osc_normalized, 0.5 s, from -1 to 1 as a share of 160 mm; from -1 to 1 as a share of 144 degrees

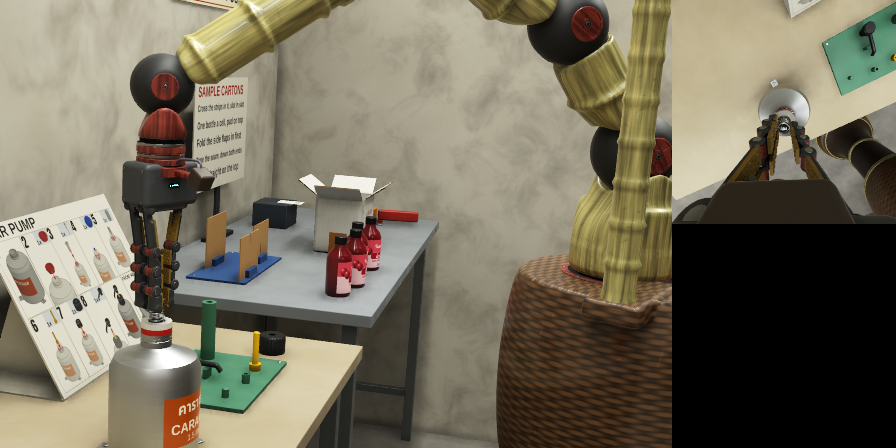R 476 552 974, 0 0 -100, -3 -100 0, 18. Camera -393 1386 1297, 56 -81 -18, -81 -58 6

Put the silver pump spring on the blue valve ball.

[-0.003, 0.001, -0.100, 0.000, 0.000, 0.000, 0.81]
